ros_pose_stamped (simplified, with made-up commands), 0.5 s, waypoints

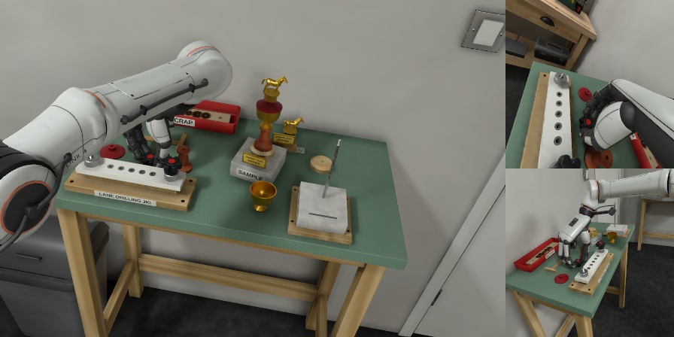R 782 3 889, 0 0 -100, 36 93 0, 32, tips 22 40 176, 34 93 178, 9 93 178, -14 57 91, -30 56 82. Camera 79 -402 1513, 76 18 -62, 31 -94 11
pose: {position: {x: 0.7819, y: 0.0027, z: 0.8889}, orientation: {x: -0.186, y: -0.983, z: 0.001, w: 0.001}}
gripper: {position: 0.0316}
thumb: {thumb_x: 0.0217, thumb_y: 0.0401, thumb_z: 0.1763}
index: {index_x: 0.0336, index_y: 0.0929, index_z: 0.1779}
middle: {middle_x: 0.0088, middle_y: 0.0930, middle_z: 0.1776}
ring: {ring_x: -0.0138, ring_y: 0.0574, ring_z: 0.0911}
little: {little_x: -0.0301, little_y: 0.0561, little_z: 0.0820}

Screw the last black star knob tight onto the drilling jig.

pose: {position: {x: 0.7723, y: 0.0104, z: 0.9462}, orientation: {x: -0.194, y: -0.981, z: 0.001, w: 0.002}}
gripper: {position: 0.0159}
thumb: {thumb_x: 0.0226, thumb_y: 0.0543, thumb_z: 0.1731}
index: {index_x: 0.0326, index_y: 0.0862, index_z: 0.1759}
middle: {middle_x: 0.0081, middle_y: 0.0864, middle_z: 0.1749}
ring: {ring_x: -0.0137, ring_y: 0.0584, ring_z: 0.0835}
little: {little_x: -0.0297, little_y: 0.0580, little_z: 0.0758}
